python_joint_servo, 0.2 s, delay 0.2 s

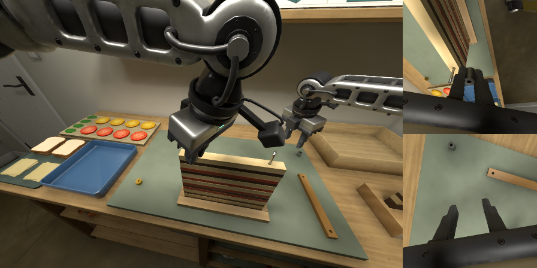R joints 105 52 -109 87 -91 86 -75, 507 -342 180, 6 -18 -98, -94 -34 0, 43. L joints 121 10 -91 111 -69 98 -33, 320 13 300, 20 22 -95, -74 67 0, 16. Torso joints 467. Base. Head 0 38. Camera 126 0 503, 79 0 -61, 0 -100 0
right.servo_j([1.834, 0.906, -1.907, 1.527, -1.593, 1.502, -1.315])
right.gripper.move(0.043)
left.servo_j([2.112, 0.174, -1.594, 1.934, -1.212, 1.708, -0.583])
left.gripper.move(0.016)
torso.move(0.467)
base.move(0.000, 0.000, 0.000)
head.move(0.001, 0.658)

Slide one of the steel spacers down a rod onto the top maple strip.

right.servo_j([1.717, 0.911, -1.933, 1.284, -1.673, 1.323, -1.671])
left.servo_j([2.178, 0.155, -1.672, 1.730, -1.119, 1.751, -0.497])
left.gripper.move(0.000)
